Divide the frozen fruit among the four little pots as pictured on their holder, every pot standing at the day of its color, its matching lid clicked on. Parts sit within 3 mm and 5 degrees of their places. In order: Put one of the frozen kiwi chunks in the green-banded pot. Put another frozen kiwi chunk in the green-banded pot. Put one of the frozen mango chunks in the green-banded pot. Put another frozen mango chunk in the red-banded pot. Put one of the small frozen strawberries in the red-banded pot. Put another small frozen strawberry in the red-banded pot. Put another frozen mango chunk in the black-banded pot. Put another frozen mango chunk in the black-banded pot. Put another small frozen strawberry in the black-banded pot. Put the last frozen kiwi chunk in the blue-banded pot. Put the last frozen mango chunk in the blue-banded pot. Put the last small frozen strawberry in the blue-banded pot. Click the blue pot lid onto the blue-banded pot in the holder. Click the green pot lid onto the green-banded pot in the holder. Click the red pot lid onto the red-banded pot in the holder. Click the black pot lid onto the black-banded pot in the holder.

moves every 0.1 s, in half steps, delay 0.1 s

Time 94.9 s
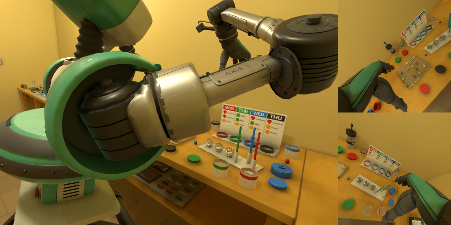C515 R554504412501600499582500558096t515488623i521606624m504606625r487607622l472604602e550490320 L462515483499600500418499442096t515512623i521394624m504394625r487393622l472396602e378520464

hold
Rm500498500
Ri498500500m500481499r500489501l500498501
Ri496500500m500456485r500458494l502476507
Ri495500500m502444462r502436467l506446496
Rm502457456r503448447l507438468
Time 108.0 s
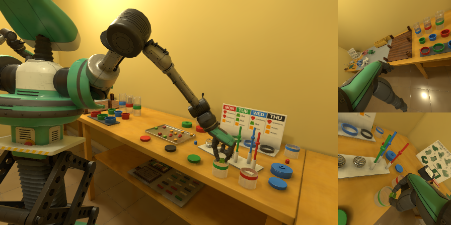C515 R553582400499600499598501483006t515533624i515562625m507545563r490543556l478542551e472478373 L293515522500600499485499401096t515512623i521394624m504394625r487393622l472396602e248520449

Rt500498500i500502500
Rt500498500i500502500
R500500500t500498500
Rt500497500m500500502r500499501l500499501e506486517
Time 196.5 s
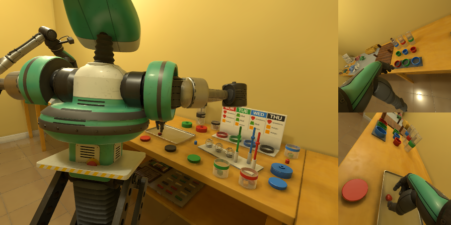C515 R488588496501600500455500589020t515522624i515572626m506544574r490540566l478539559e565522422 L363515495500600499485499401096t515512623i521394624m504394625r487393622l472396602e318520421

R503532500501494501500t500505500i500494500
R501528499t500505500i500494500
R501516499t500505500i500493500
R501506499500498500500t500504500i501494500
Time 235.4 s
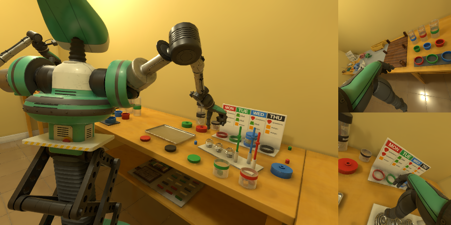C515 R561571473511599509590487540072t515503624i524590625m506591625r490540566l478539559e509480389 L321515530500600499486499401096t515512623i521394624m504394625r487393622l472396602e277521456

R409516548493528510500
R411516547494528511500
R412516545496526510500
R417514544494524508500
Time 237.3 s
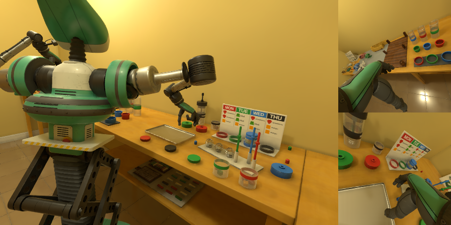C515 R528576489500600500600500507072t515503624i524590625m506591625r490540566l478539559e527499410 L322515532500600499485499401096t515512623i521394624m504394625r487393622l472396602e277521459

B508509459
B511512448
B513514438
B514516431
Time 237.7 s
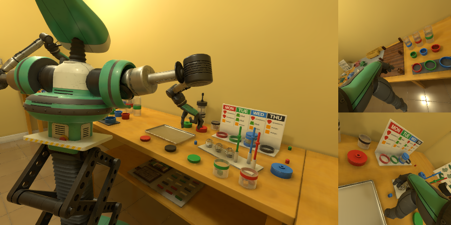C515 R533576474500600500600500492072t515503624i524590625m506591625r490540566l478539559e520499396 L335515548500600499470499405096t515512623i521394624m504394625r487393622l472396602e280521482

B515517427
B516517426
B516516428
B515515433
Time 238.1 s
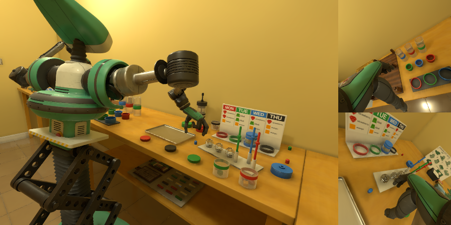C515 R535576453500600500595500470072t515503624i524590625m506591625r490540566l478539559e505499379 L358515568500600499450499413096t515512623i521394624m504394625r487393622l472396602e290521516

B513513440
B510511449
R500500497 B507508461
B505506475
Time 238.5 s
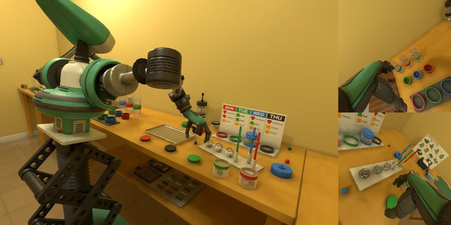C515 R534576437500600500589500455072t515503624i524590625m506591625r490540566l478539559e492499369 L377515579499600499437499422096t515512623i521394624m504394625r487393622l472396602e301521538

B502503489
hold
hold
hold
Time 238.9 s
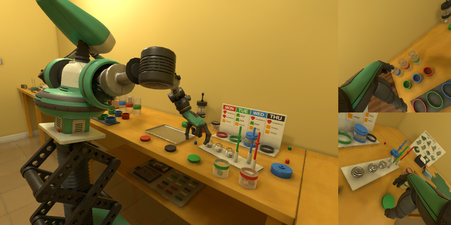C515 R533576435500600500589500454072t515503624i524590625m506591625r490540566l478539559e491499368 L379515579499600499436499424096t515512623i521394624m504394625r487393622l472396602e303521540

hold
hold
hold
hold
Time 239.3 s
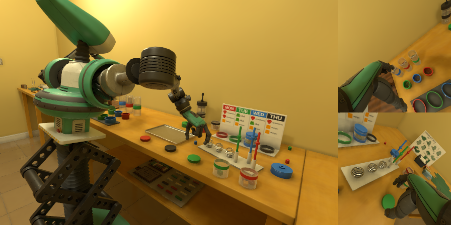C515 R533576435500600500589500454072t515503624i524590625m506591625r490540566l478539559e491499368 L379515580499600499436499424096t515512623i521394624m504394625r487393622l472396602e303521540

hold
R499500496500508500500
R497500492500516500500
R497500486500524500500
R496498484500530500500
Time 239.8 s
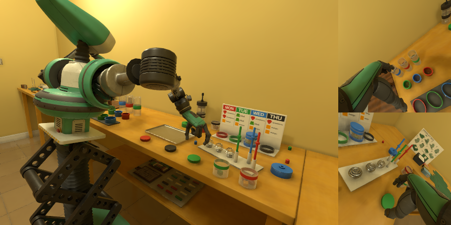C515 R533576434500600500585500447072t515503624i524590625m506591625r490540566l478539559e492500368 L379515579499600500436499424096t515512623i521394624m504394625r487393622l472396602e303521540

R496498484501532501500
R497500483501532501500
R497504483500532500500
R496508484499532501500
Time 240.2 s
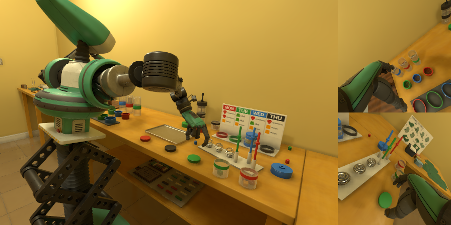C515 R532576430500600501569501428072t515503624i524590625m506591625r490540566l478539559e493502369 L379515579499600500436499424096t515512623i521394624m504394625r487393622l472396602e303521540

R497526489499524501500
R499544493500512500500
R499550496500504500500
R499542499
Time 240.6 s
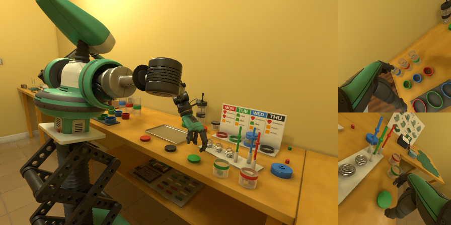C515 R531583428499600500558501419072t515503624i524590625m506591625r490540566l478539559e496506371 L379515579499600500436499424096t515512623i521394624m504394625r487393622l472396602e303521540

R500524500
hold
hold
hold
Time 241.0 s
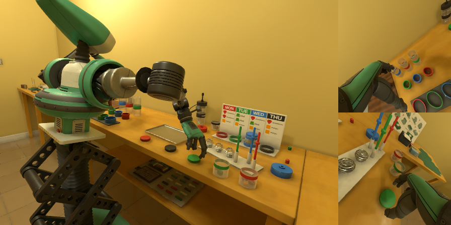C515 R531587428499600500558501418072t515503624i524590625m506591625r490540566l478539559e497507372 L379515579499600500436499424096t515512623i521394624m504394625r487393622l472396602e303521540

hold
R500516500
R499532501t500503500i500497500m500497500
R499538501t500505500i500495500m500495500
R500532500499500499500i500495500
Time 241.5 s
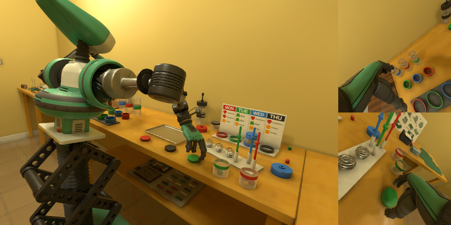C515 R531593428499600500558501418067t515506624i524588625m506588625r490540566l478539559e498510373 L379515579499600500436499424096t515512623i521394624m504394625r487393622l472396602e303521540

R499518501t500505500i500495500m500495500
R499506499t500504500i500495500m500495500
Rt500504500i500495500m500495500
Rt500504500i500495500m500495500
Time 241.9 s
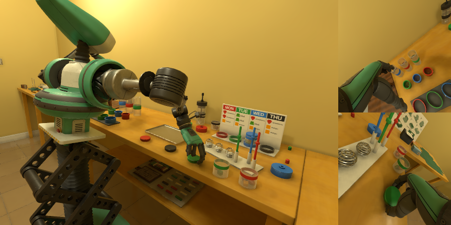C515 R531595428500600500558500419057t515510624i524582625m506582625r490540566l478539559e499511374 L379515579499600500436499424096t515512623i521394624m504394625r487393622l472396602e303521540

Rt500499500i500499500m500495500
Rt500505500i500498500m500498500
Rt501519498i499492499m500493499r500501498l501501498
R500496500t502533494i499485498m500488497r500500497
R500474500t503535492i498483497m500485496l501501497
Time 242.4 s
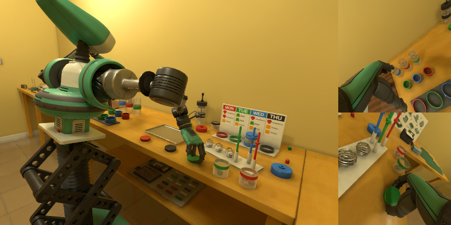C515 R531595428500600500558500419053t515513624i524580625m506580625r490540564l479539558e498511374 L379515579499600500436499424096t515512623i521394624m504394625r487393622l472396602e303521540

R500450500t503535491i498481497m500482495r500500497
R503436497t503535491i498480496r500500497l500500498
R508432489l500500498
R524444473500490500500r500500497l500500498e467454476
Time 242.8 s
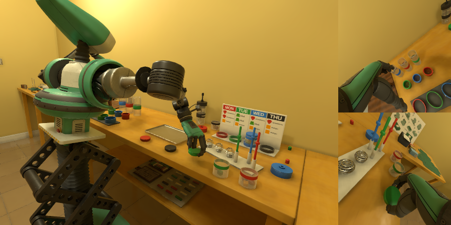C515 R531584427500600500558500418052t515513624i524580625m506580625r490540561l479540555e497507372 L379515579499600500436499424096t515512623i521394624m504394625r487393622l472396602e303521540

R540462458500478500500e456446470
R554480441500472500500r500501497l500501498
R564492431500468500500
R565498429500468500500
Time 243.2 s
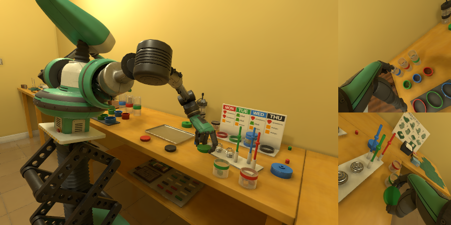C515 R543578415500600500573500431052t515513624i525580625m506580625r490541558l478541553e485493365 L379515579499600500436499424096t515512623i521394624m504394625r487393622l472396602e303521540

R562498432500470500500r500501498l500501498
R548500446500476500500
R533502462500484500500
R517502480500492497500r500502499
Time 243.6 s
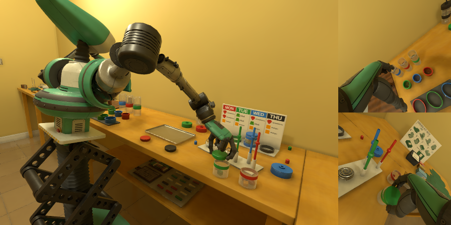C515 R553578404499600500583501445051t515513624i525580625m506580625r490541556l478542551e480488364 L379515579499600499436499424096t515512623i521394624m504394625r487393622l472396602e303521540

hold
hold
hold
hold
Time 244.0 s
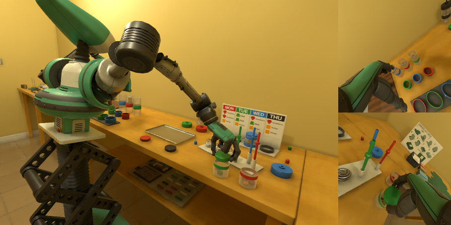C515 R554578403500600500584500446051t515513624i525580625m506580625r490543556l478542551e479487364 L379515579499600500436499424096t515512623i521394624m504394625r487393622l472396602e303521540

hold
hold
R499500501
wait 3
R500506500500500503500
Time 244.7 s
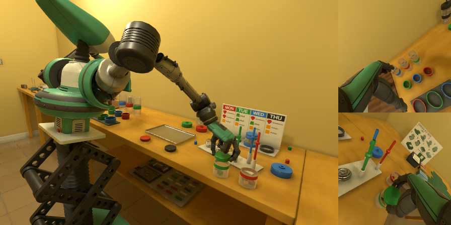C515 R554578403500600500584500446051t515513624i525580625m506580625r490543556l478542551e479487364 L379515579499600500436499424096t515512623i521394624m504394625r487393622l472396602e303521540

R501512501
R501516501
R500516500
R500516500e504512499
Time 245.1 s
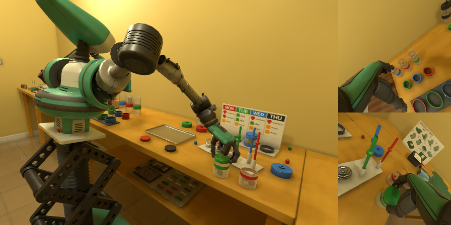C515 R554581403499600500584501446051t515513624i525580625m506580625r490543556l478542551e481488364 L379515579499600500436499424096t515512623i521394624m504394625r487393622l472396602e303521540

R500516500
R500516500
R499520499
R499526499
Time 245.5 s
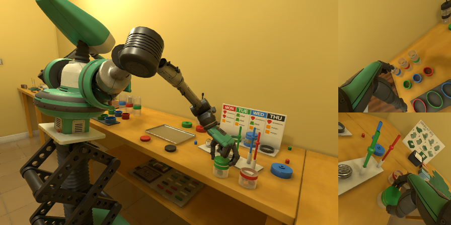C515 R554583403500600500584500446051t515513624i524579625m506579625r490543556l478542551e482490364 L379515580500600500436499424096t515512623i521394624m504394625r487393622l472396602e303521540

R500530500
R500530500
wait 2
R497526500
R497516500
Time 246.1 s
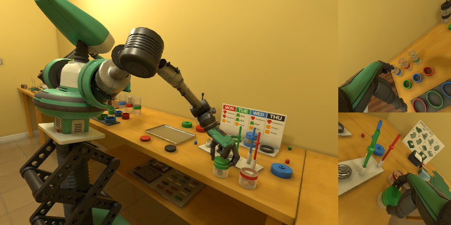C515 R554583403500600500584500446051t514512624i524578625m506579624r490543556l478542551e482490364 L378515580500600499436499424096t515512623i521394624m504394625r487393622l472396602e303521540

R497504500
R499488501
R499476501
R500476500
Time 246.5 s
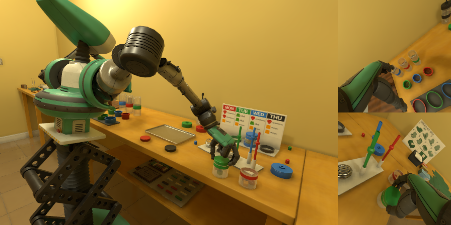C515 R554581403499600500584501446052t514512624i524578625m506579625r490543556l478542551e481489364 L380515579499600500436499424096t515512623i521394624m504394625r487393622l472396602e303521540

hold
hold
hold
hold
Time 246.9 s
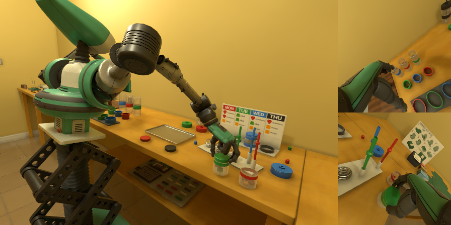C515 R554580403499600500584501446052t514512624i524578625m506579625r490543556l478542551e480488364 L379515579499600500436499424096t515512623i521394624m504394625r487393622l472396602e303521540

hold
R499474504
R499448510
R499438524e489494494
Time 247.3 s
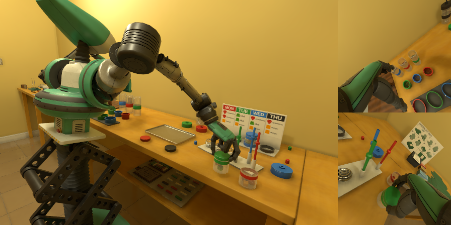C515 R554574404499600500584501446052t514512624i524578625m506579625r490543556l478542551e478486364 L379515579499600500436499424096t515512623i521394624m504394625r487393622l472396602e303521540

R497442542500498500500
R497460568500492500500
R497480588499486501500
R500494599499486501500
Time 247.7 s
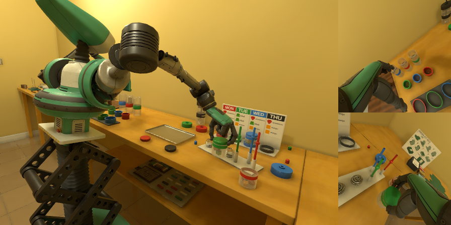C515 R553565418499600499587501451052t514512624i524578625m506579625r490543556l478542551e482489365 L379515579499600500436499424096t515512623i521394624m504394625r487393622l472396602e303521540

R501498603500488500500
R508500602501488499500
R517500602501486499500
R528502599500486500500i498482497
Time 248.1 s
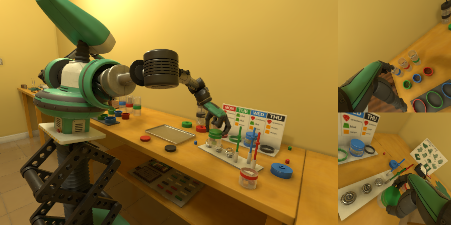C515 R555565440499600499592500460052t514512624i524578625m506579625r490543556l478542551e497505373 L379515579499600500436499424096t515512623i521394624m504394625r487393622l472396602e303521540

R538502595500488500500
R548502591501488499500e544618581
R557502585501486499500e535584589
R566500581501486499500
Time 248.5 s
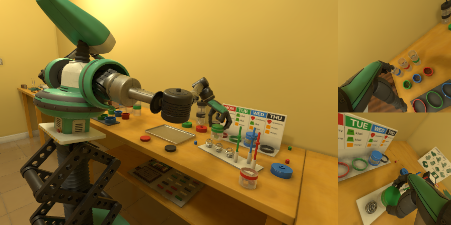C515 R564565457499600499594501467052t514512624i525579625m506579625r490543556l478542551e505526385 L379515579499600500436499424096t515512623i521394624m504394625r487393622l472396602e303521540

R573500574501486499500
R581500567501486499500
R586500561500488497500
R588500559500488497500
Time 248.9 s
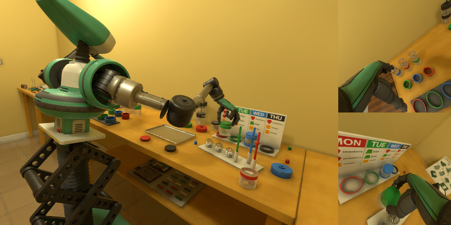C515 R582565475498600499598502478051t514512624i525579625m506579625r490543556l478542551e512536411 L379515579499600500436499424096t515512623i521394624m504394625r487393622l472396602e303521540

R585504559503488497500e510474592
R576512557503492497500e504460592
R564520550e497460591
R537532531e496478558
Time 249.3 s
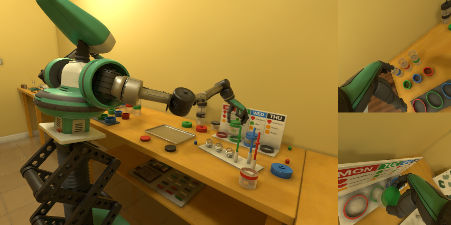C515 R598568487497600499599503484052t514512624i525579625m506579625r490543556l478542551e512529432 L379515579499600500436499424096t515512623i521394624m504394625r487393622l472396602e303521540

R516538510e497500517
R507526499
hold
hold
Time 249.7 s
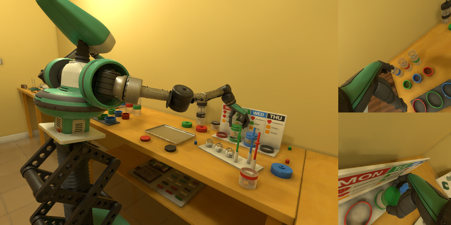C515 R600574488499600500599501484052t514512624i525579625m506579625r490543556l478542551e512529435 L379515579499600500436499424096t515512623i521394624m504394625r487393622l472396602e303521540

hold
hold
hold
hold
R501498499
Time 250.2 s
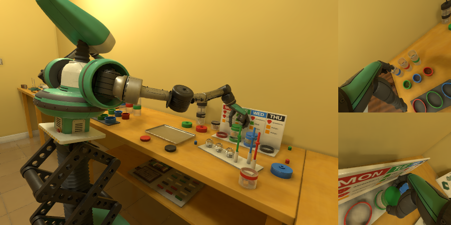C515 R600574489499600500599501484052t514512624i525579625m506579625r490543556l478542551e512529435 L379515579499600500436499424096t515512623i521394624m504394625r487393622l472396602e303521540

R501498499
hold
hold
R500506497499500499500
R501516496
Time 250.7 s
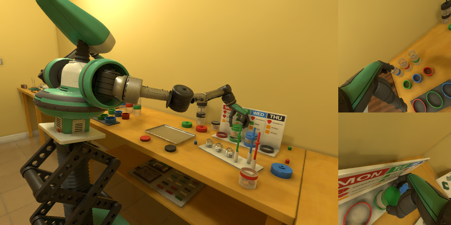C515 R600574488499600499599501484052t514512624i525579625m506579625r490543556l478542551e512529435 L379515580499600500436499424096t515512623i521394624m504394625r487393622l472396602e303521540

R501520499500500497500
R500520500
R500520500
R501518499
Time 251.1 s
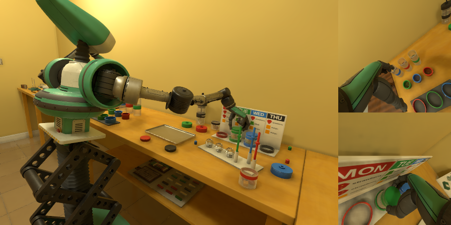C515 R600579488501600499599499484052t514512624i525579625m506579625r490543556l478542551e512531434 L379515579499600500436499424096t515512623i521394624m504394625r487393622l472396602e303521540

R500510500
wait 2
Rt503528495i498486498m500487497
R500500500t501510499i499495499m500495499
Rt500499500i500501500m500501500
Rt500499500i500501500m500501500
Rt500499500i500502500m500502500
